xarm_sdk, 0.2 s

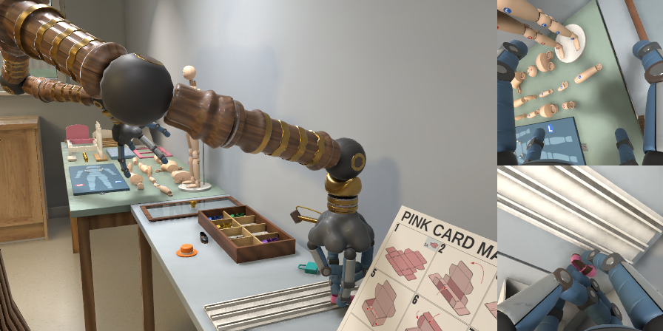R 727 -525 46, 1 0 -100, 98 -21 1, 0, tips 0 35 114, 16 0 182, 0 -8 139, -16 0 182. L 447 466 181, 52 35 -78, 45 -89 -10, 195, tips 0 110 179, 110 0 179, 0 -110 179, -110 0 179. Base. Camera 278 -1301 500, 30 93 -21, 95 -31 0
right.set_servo_cartesian([727.3, -524.6, 45.8, 179.6, 0.1, 77.9])
right.set_gripper_position(0)
right.move_thumb(0.0, 35.1, 114.4)
right.move_index(16.1, 0.0, 182.2)
right.move_middle(0.1, -7.7, 138.6)
right.move_ring(-16.1, -0.1, 181.9)
left.set_servo_cartesian([447.0, 465.8, 180.8, -172.6, -38.2, 22.4])
left.set_gripper_position(850)
left.move_thumb(0.0, 109.7, 178.8)
left.move_index(109.8, 0.0, 178.8)
left.move_middle(0.0, -109.8, 178.8)
left.move_ring(-109.8, 0.0, 178.8)
base.move(0.0, 0.0, 0.0)

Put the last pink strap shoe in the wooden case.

right.set_servo_cartesian([719.4, -494.8, 47.9, 179.9, -0.3, 60.4])
right.move_thumb(0.0, 34.5, 121.3)
right.move_index(6.4, 0.0, 177.7)
right.move_middle(-0.1, -15.8, 127.8)
right.move_ring(-6.6, 0.0, 177.3)
left.set_servo_cartesian([447.4, 465.9, 180.5, -172.6, -38.1, 22.4])
